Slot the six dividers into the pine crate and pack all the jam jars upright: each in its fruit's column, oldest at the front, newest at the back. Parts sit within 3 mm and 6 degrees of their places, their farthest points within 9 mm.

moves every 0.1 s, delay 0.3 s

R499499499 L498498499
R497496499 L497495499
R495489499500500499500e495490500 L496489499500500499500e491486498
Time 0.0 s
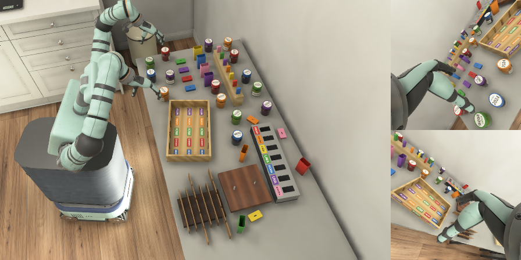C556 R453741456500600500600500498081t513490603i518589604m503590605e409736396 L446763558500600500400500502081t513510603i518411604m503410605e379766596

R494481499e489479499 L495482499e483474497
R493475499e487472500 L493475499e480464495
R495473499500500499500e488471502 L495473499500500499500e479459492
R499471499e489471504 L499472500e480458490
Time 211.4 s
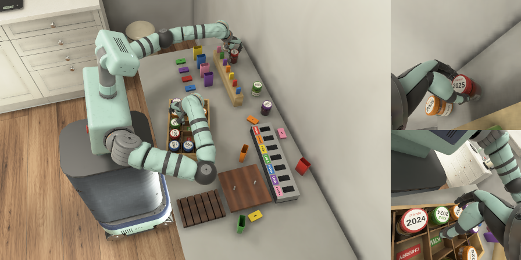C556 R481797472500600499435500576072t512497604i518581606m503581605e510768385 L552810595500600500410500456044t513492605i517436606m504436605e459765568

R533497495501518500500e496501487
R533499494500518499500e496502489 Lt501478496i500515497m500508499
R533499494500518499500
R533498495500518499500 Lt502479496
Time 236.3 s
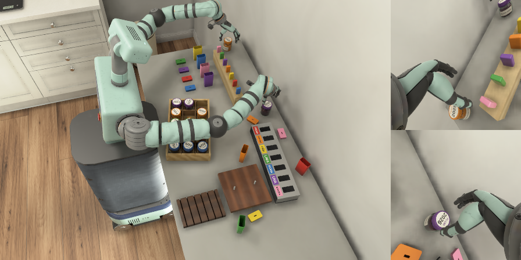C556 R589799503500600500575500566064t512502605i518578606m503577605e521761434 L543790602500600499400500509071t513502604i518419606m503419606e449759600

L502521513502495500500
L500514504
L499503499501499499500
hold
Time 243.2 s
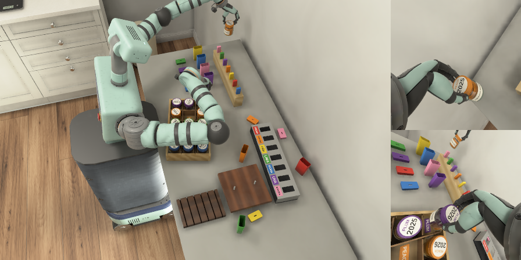C556 R509793503499600500569501573039t513510605i519563605m504561605e521749416 L545780621500600500400500498039t512489604i517437605m503439605e455754595

R498518498
R499511498
R499505499
hold
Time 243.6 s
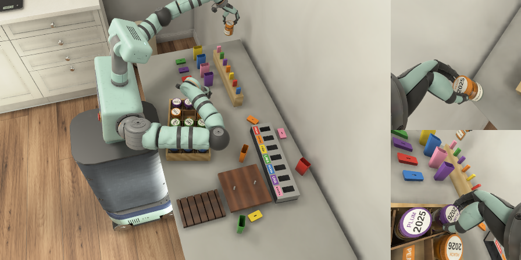C556 R509806503499600500569501573039t513510605i519563605m504561605e522758417 L545780621500600500400500498039t512489604i517437605m503439605e455754595

hold
R499499498t501517498i499489498m500495499 L496490489500502500500
Rt500506500i499496500m500498500 L495484478500504500500e495494503
Rt500499500i500501500m500501500 L493485464500506500500e491495506
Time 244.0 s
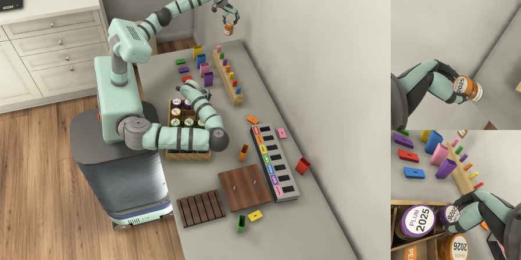C556 R509808503499600500569501573039t513510605i519563605m504561605e522760417 L545780621500600500400500498039t512489604i517437605m503439605e455754595

R499497498t500499500i500501500m500501500 L491491452500508500500t502479496m501508498
R500492499t500499500i500502500m500502500 L491495447500508500500
R501484498t500498500i500502500m500503500 L491497446499508500500
R504473495501502500500t500495500i500507500m500507500 L490498446499509501500
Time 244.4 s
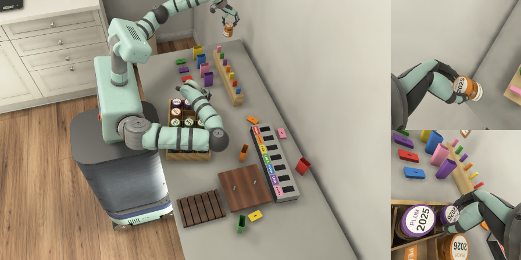C556 R508808503499600500569501573043t514508605i519565606m503562605e522759416 L542775606500600501400500506039t512489604i517437605m503439605e450752599

R509466491501504500500t500490499i500512500m500513500 L490497446499509501500
R520472481500506500500t499488500i500515500m500516500 L491496446499509500500
R531483471500508500500t499493500i499510500 L491497445499509500500
R536493464500509500500 L492498445499509500500
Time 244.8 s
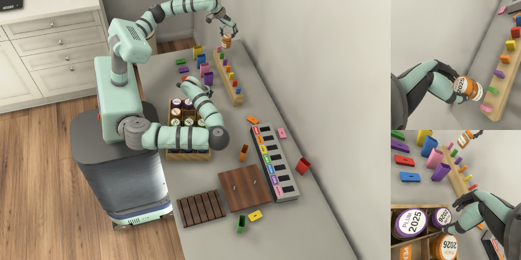C556 R511798501499600501571500570054t513504605i519571606m503569605e521752414 L539775583500600501402500519039t512489604i517437605m503439605e447753600

R536497461499510499500 L492497445499509500500
R532499459499509499500 L491497446500508500500
R529499457500509500500 L490497447500508500500
R526498455500509500500 L490497447499509500500
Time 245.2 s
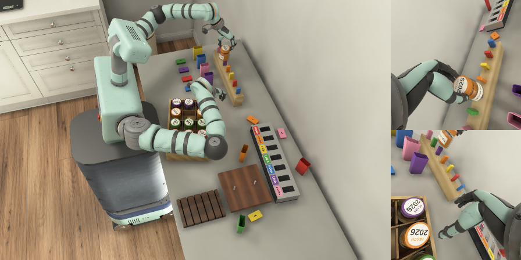C556 R526793487499600501580500560072t513497605i518581606m503581605e518749398 L536775560500600500405500532039t512489604i517437605m503439605e451753598

R523498454499509499500 L491497447499509500500
R520499453499509499500 L491498447500508500500
R517499453500509500500 L490498447500508500500
R512499460500507500500 L490498448499509500500
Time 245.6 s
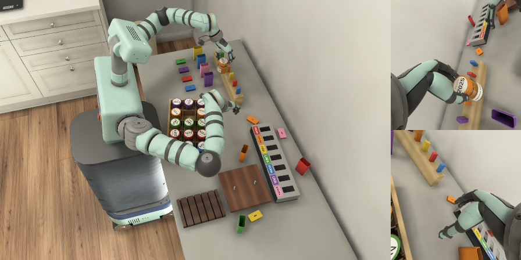C556 R539793468499600501587500549072t512497605i518581606m503581605e510749381 L533775536500600500410500544039t512489604i517437605m503439605e459752593

R508498470499505500500 L490497448499509500500
R504498485499503499500 L491498449500508500500
L491498449500508500500
L490499450499508500500t503478496
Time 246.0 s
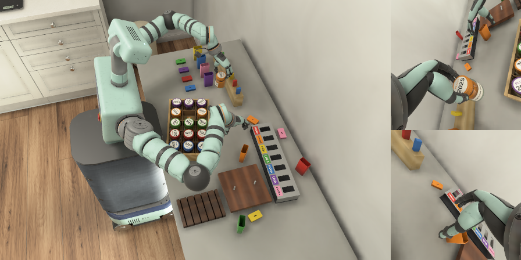C556 R546794450499600501592501539072t512497605i518581606m503581605e501747370 L530775512500600500416500555039t512489604i517437605m503439605e469751583

R499498501500500500500 L491500452499508500500
L492505463499507500500
R498498500 L494510475499505500500
L496507489499503500500
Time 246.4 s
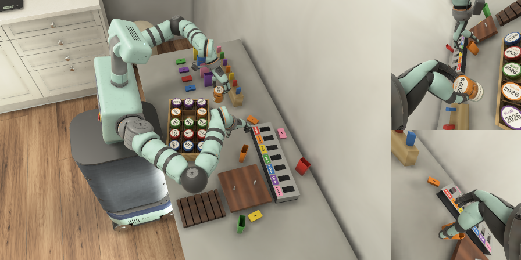C556 R546794449500600500592500538072t512497605i518581606m503581605e500747369 L527776490500600500424500565039t513489605i517437605m503439605e478749570

hold
hold
hold
L499498500
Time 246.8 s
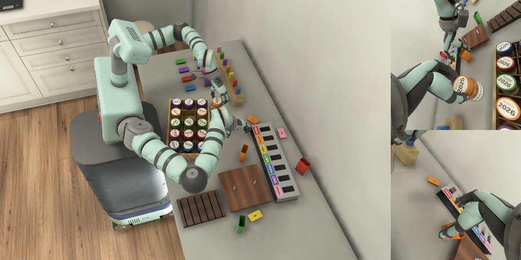C556 R546794449500600500592500538072t512497605i518581606m503581605e500747369 L526779483499600500427500569039t514489605i517437605m503439605e481752566

Lt500478496
R499498502
hold
hold
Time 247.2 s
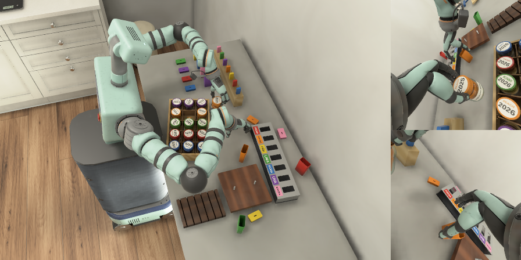C556 R546794449500600500592500538072t512497605i518581606m503581605e500747369 L526779483500600500427500569039t514489605i517437605m503439605e481752566

hold
hold
B497502500
B486506500
B471512499
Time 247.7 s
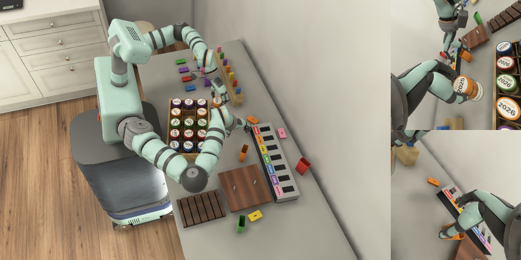C556 R546794450500600500592500538072t512497605i518581606m503581605e500747369 L526779483500600500427500569039t513489604i517437605m503439605e481752566

B460518499
B453521499
L494496502500500499500 B452521499
L501499501 B458519499
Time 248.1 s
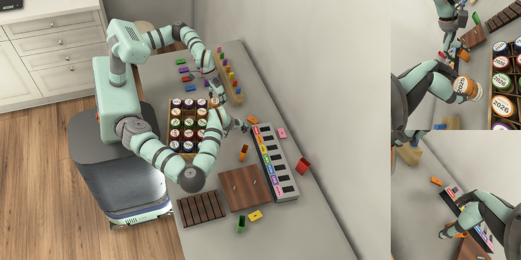C556 R539795450499600500592501538072t512497605i518581606m503581605e488746371 L518780484499600500427499569039t513489604i517437605m503439605e469751568

B469514499
B483507499
hold
hold
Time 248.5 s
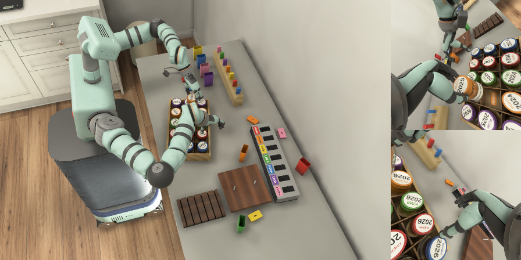C556 R514792453500600500593499538072t512497605i518581606m503581605e468747373 L494778487501600500428501569039t513489604i517437605m503439605e449752569

hold
hold
hold
hold
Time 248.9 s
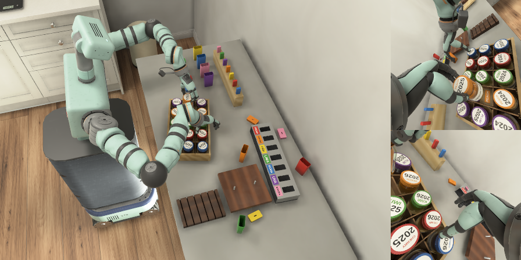C556 R514794453499600500593501538072t512497605i518581606m503581605e467747373 L494780487499600500428500569039t513489604i517437605m503439605e448752569

hold
hold
hold
hold
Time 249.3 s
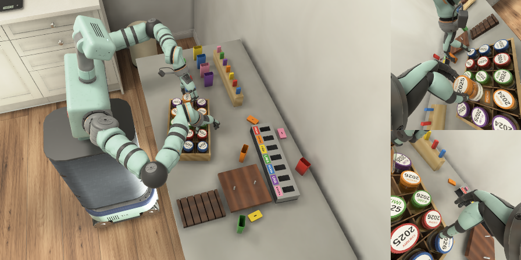C556 R513793453500600500593500538072t512497605i518581606m503581605e467747373 L492779487500600500428500569039t513489604i517437605m503439605e448752569

L499509502
L500523503
L501535502499500499500
L501542501
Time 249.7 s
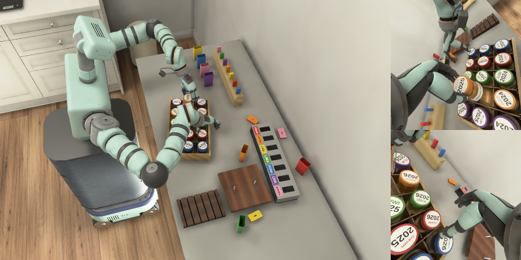C556 R513794453500600500593500538072t512497605i518581606m503581605e467747373 L493780487500600500428500569039t513489604i517437605m503439605e448753570

L499540501
L498533501
L498523500
L498514500
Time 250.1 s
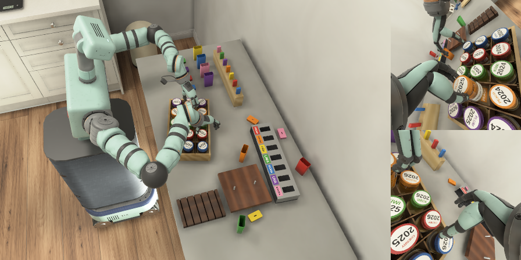C556 R513794453500600500593500538072t512497605i518581606m503581605e467747373 L494797487501600499428501569039t513489604i517437605m503439605e447765571

L498506501
hold
hold
hold
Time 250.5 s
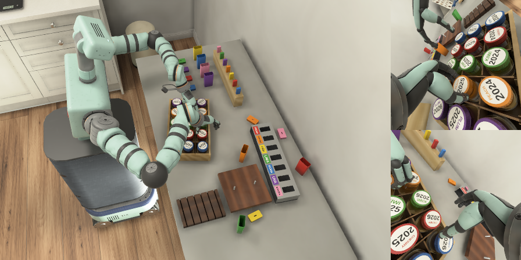C556 R513794453500600500593500538072t512497605i518581606m503581605e467747373 L494806487501600499428501569039t513489604i517437605m503439605e446770571

Lt500489499i500507499m501504499
Lt499500500i500501500m500501500
Lt500501500i500499500m500499500
Lt500501500i500498500m500498500
Lt500501500i500498500m500497500
Lt500502500i500497500m500497500
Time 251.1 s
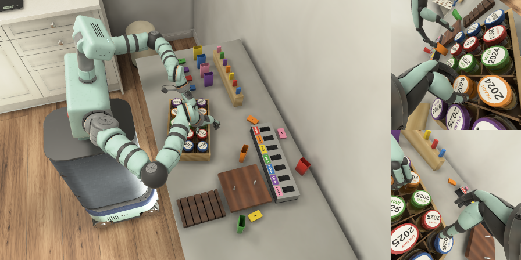C556 R513794453500600500593500538072t512497605i518581606m503581605e467747373 L494806487501600499428501569042t512492605i518436605m503438606e446770571

Lt500507500i500492500m500489500
Lt500511500i500487500m500485500
Lt500511500i500487500m500485500
Lt500506500i500491500
Lt500501500
hold
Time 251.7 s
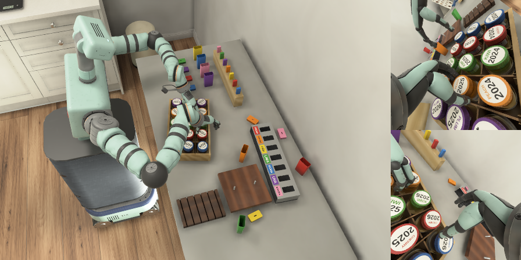C556 R513794453500600500593500538072t512497605i518581606m503581605e467747373 L494807487501600499428501569062t512500605i518425606m503425606e446770571

hold
hold
L499495500
L498490501
L497481503
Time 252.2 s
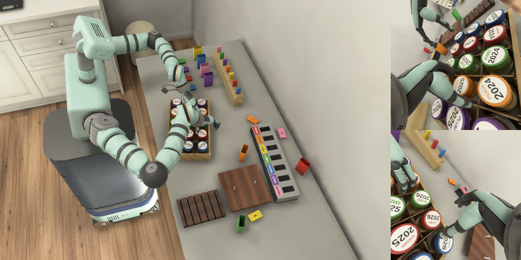C556 R513794453500600500593500538072t512497605i518581606m503581605e467747373 L494807487501600499428501569072t512503605i518418605m503419606e446770571

L496472505500498500500
L493466510500496500500
L489461517500494500500
L486460523501493501500
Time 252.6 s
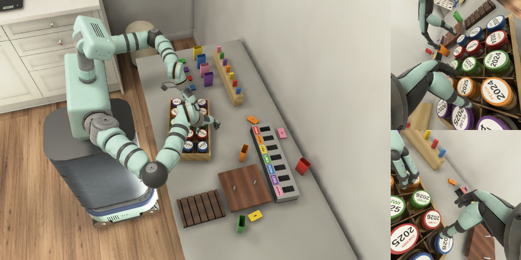C556 R513794453500600500593500538072t512497605i518581606m503581605e467747373 L493799488501600499427501568072t512503605i518418606m503419606e447765572

L484463526501492501500
L484469525500493500500
L486476521500495500500
L490485514501496501500
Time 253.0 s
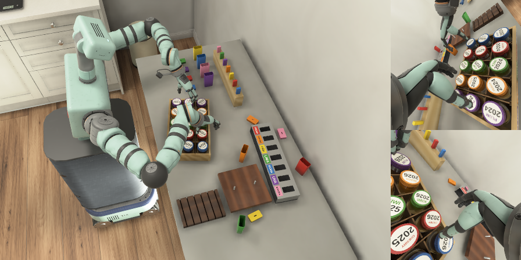C556 R513794453500600500593500538072t512497605i518581606m503581605e467747373 L488783497500600500420500560072t512503605i518418606m503419606e442752580

L496493506
hold
hold
hold
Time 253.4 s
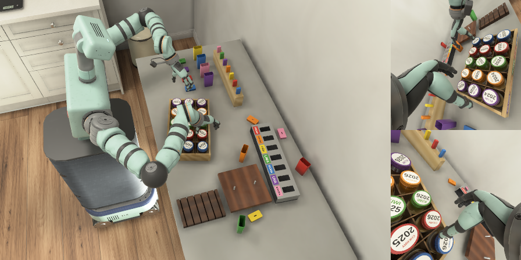C556 R513794453500600500593500538072t512497605i518581606m503581605e467747373 L484776503500600500417500555072t512503605i518418606m503419606e438746584

L498498501
R498498499500499500500t500502500i500499500m500497500
R496498491500492500500t500504500i500496500
R494499483500485500500m500497500
R492499478500482500500t500501500i500500499m500499500
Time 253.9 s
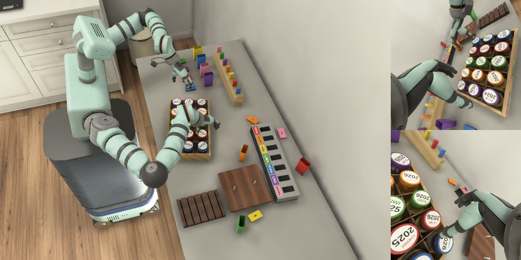C556 R513794453500600500592500538072t512497605i518581606m503581605e467747373 L484776503500600500417500555072t512503605i518418606m503419606e438746584

R492499478500482499500t500508500i500496500m500496500
R494504482500482500500t500501500i500499500m500499500
R495508486499483500500t500509500i500494500m500496500
R497506492499489500500t500497500i500502500m500501500
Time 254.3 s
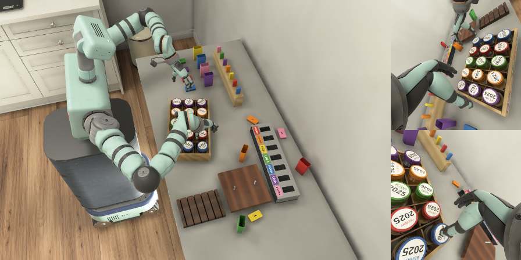C556 R511794445500600500582500558066t513500605i518578605m503578605e457744365 L484776503500600500417500555072t512503605i518418606m503419606e438746584

Ri500502500
hold
hold
hold
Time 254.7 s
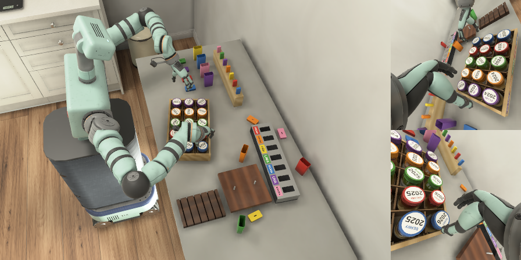C556 R510797440500600500569500573059t513505605i518575606m503576605e453744362 L484776503500600500417500555072t512503605i518418606m503419606e438746584

hold
R498505501t500502500i500496500m500495500
R498511501
R499515501i500496500m500495500
R499518501t500502500i500496500m500495500
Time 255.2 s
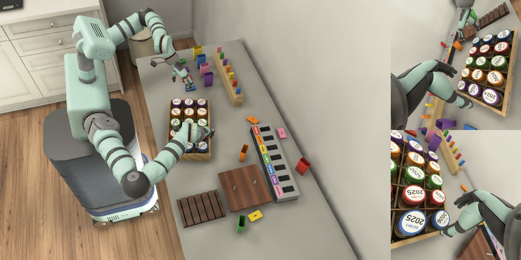C556 R510798440500600500569500573063t513501605i518577606m503576605e453744362 L484776503500600500417500555072t512503605i518418606m503419606e438746584

R498517500i500496500m500495500
R498513500t500502500i500496500m500495500
R499506501i500496500m500495500
R499501501t500502500i500496500m500495500
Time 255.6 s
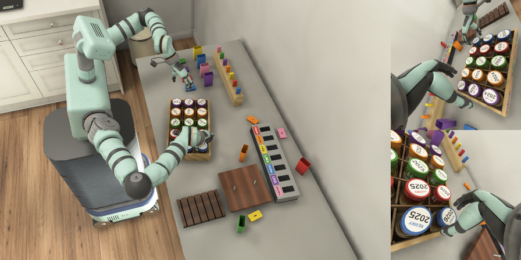C556 R510806440500600500569500573054t513504605i518571606m504570605e454747363 L484776503500600500417500555072t512503605i518418606m503419606e438746584

Rt500502500i500495500m500495500
Rt500502500i500495500m500495500
Rt500502500i500495500m500501500
Rt500503500i500499500m500502500
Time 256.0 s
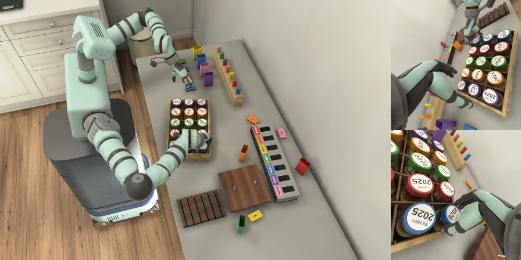C556 R510808440500600500569500573048t513505605i517566606m504564605e455748363 L484776503500600500417500555072t512503605i518418606m503419606e438746584

hold
Rt500503500
Rt500504500
hold
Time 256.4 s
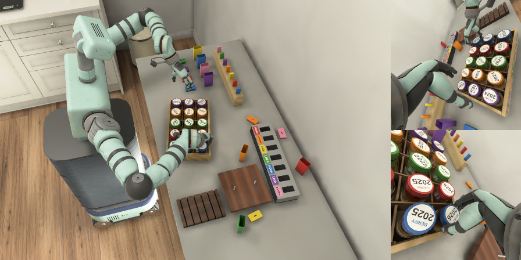C556 R510808440500600500569500573045t513508605i518565606m504565605e455748363 L484776503500600500417500555072t512503605i518418606m503419606e438746584

R499496500t500505499i500494499m500497499
R498495501t501513498i500489498m500495499
R498496503t501519497i500485497m500493499
R497497504m500494499
R497499503t502521496i499483496m500492498
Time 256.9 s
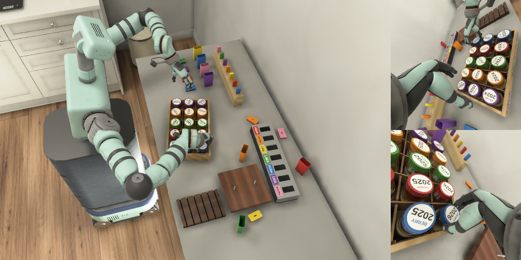C556 R509807440500600500569500573041t513510605i518564605m504563605e455747363 L484776503500600500417500555072t512503605i518418606m503419606e438746584

R498500502
R498500501
hold
hold
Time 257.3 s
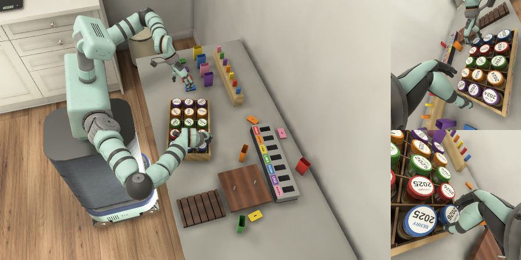C556 R509808441500600500569500573039t512511604i518563605m503561605e455748363 L484776503500600500417500555072t512503605i518418606m503419606e438746584

hold
R499497500
R500495500
R500495501
R500497501501501500500
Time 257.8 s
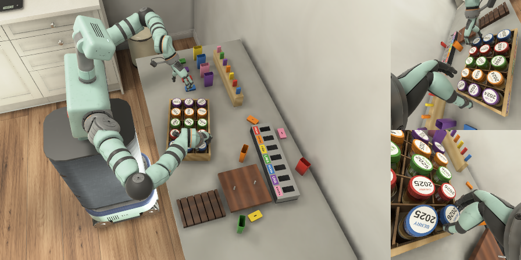C556 R509808441500600500569500573039t513510604i518563605m503561605e455748363 L484776503500600500417500555072t512503605i518418606m503419606e438746584

R500500501
R500501501500500500500
R499500501
hold
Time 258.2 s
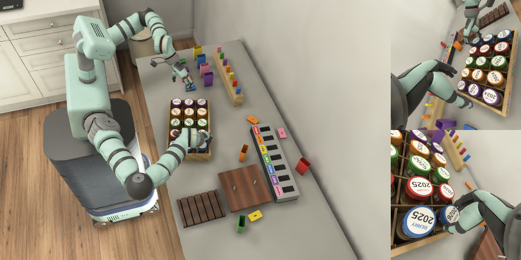C556 R510807441500600501569500572039t513510604i518563605m503561605e455748363 L484776503500600500417500555072t512503605i518418606m503419606e438746584

hold
R499499500
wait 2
Rt500511499i500492499m500497500
Rt499500500i500499500m500499500
Rt500499500i500501500m500501500
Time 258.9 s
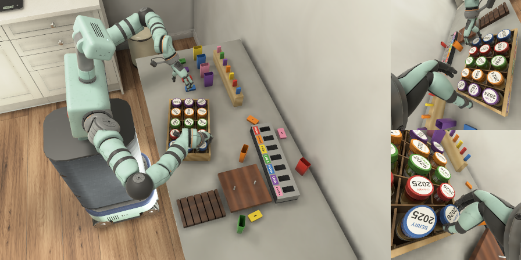C556 R510808441500600500569500572040t513510604i518563605m503561605e455748363 L484776503500600500417500555072t512503605i518418606m503419606e438746584

Rt500499500i500502500m500502500
Rt500499500i500502500m500503500
Rt500498500i500503500m500503500
Rt500492500i500509500m500511500
Rt500488500i500514500m500516500
Rt500490500i500514500m500515500
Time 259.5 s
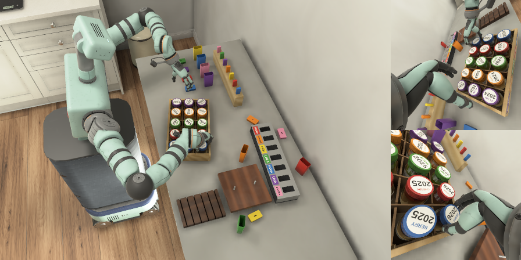C556 R510808441500600500569500572045t513507604i518566605m503564605e455748363 L484776503500600500417500555072t512503605i518418606m503419606e438746584

Rt500496500
hold
hold
hold
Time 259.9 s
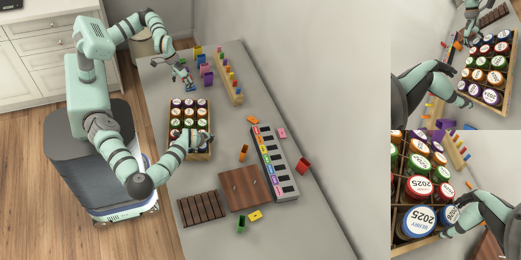C556 R510808441500600500569500572072t513496605i518581606m503580605e455748363 L484776503500600500417500555072t512503605i518418606m503419606e438746584

hold
R499494501
R498487501
R497481500500498500500
R496476500500493500500
R496474501500488500500
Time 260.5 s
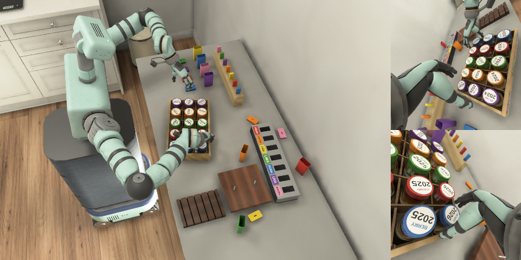C556 R510806441500600501569500572072t513497605i518582606m503581605e455747363 L484776503500600500417500555072t512503605i518418606m503419606e438746584

R496475500500485500500
R495477500500482500500
R494478500500481500500
R493478501500482500500
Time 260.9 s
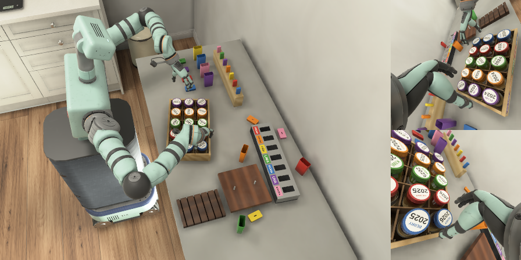C556 R508797441500600500559500581072t513497605i518582606m503581605e453744362 L484776503500600500417500555072t512503605i518418606m503419606e438746584

R492479501500482500500
R491479500500482500500
R491479500500482500500
R491480500500482500500
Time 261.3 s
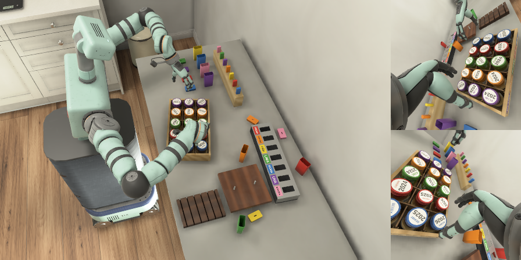C556 R506787441500600500535500594072t513497605i518582606m503581605e453743363 L484776503500600500417500555072t512503605i518418606m503419606e438746584

R490480500500482500500
R492484501500486500500
R496492501499493500500
hold
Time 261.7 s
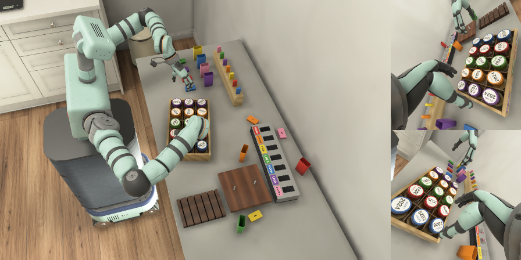C556 R503779440500600501507499600072t513497605i518582606m503581605e455742364 L484776503500600500417500555072t512503605i518418606m503419606e438746584

hold
hold
hold
hold
